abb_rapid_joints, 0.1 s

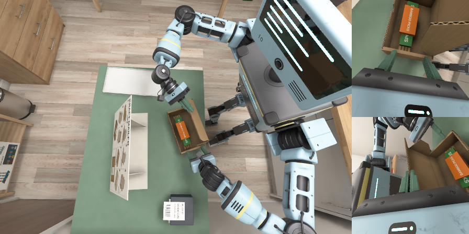R joints 119 35 -95 96 -19 61 -27, 424 3 1074, -48 80 -35, 63 5 -77, 2. L joints 130 64 -119 120 -65 42 -47, 429 185 921, 5 -63 -78, -100 -7 0, 70. Torso joints 415. Base. Camera 586 209 1770, -12 -26 -96, -97 25 5
T_ROB_R: MoveAbsJ [119.3,34.9,-95.3,95.9,-18.6,61.0,-26.9], vmax, fine, tool0;
T_ROB_R: g_MoveTo 2.1;
T_ROB_L: MoveAbsJ [129.6,64.0,-118.6,120.5,-64.6,41.8,-46.6], vmax, fine, tool0;
T_ROB_L: g_MoveTo 70.0;
Set_torso [415.2];
Set_base [0.0,0.0,0.0];

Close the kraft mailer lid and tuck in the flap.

T_ROB_R: MoveAbsJ [116.5,33.7,-95.5,92.3,-14.6,64.3,-23.9], vmax, fine, tool0;
T_ROB_R: g_MoveTo 0.0;
T_ROB_L: MoveAbsJ [129.2,62.9,-119.5,120.0,-65.8,41.6,-45.6], vmax, fine, tool0;
T_ROB_L: g_MoveTo 70.1;
Set_base [0.0,0.1,0.0];
